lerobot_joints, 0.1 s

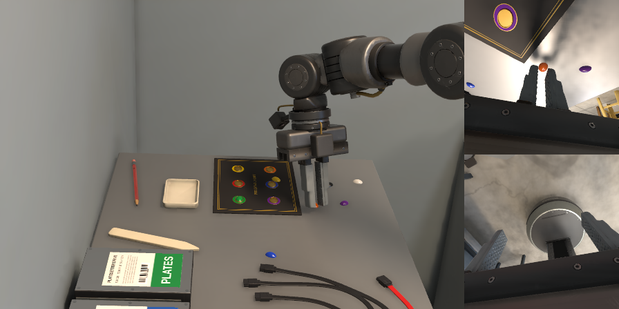R joints 143 -11 -130 98 -32 45 -156, 455 34 64, 0 0 -100, 0 -100 0, 110. L joints -51 144 -26 57 -22 81 -34, 448 676 25, -28 -17 -95, 52 -85 0, 13. Torso joints 526. Camera -678 673 629, 90 12 -43, 15 -99 4
{"right_j1.pos": 143.0, "right_j2.pos": -10.8, "right_j3.pos": -129.5, "right_j4.pos": 97.6, "right_j5.pos": -31.7, "right_j6.pos": 45.4, "right_j7.pos": -156.0, "right_grip.pos": 100, "left_j1.pos": -50.8, "left_j2.pos": 144.2, "left_j3.pos": -26.4, "left_j4.pos": 57.4, "left_j5.pos": -22.3, "left_j6.pos": 81.3, "left_j7.pos": -33.6, "left_grip.pos": 11, "t1.pos": 526.4}

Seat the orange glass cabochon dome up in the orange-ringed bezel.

{"right_j1.pos": 143.1, "right_j2.pos": -10.8, "right_j3.pos": -129.5, "right_j4.pos": 97.6, "right_j5.pos": -31.7, "right_j6.pos": 45.4, "right_j7.pos": -156.0, "right_grip.pos": 100, "left_j1.pos": -54.3, "left_j2.pos": 140.6, "left_j3.pos": -21.6, "left_j4.pos": 46.8, "left_j5.pos": -27.5, "left_j6.pos": 88.5, "left_j7.pos": -21.9, "left_grip.pos": 11, "t1.pos": 526.3}
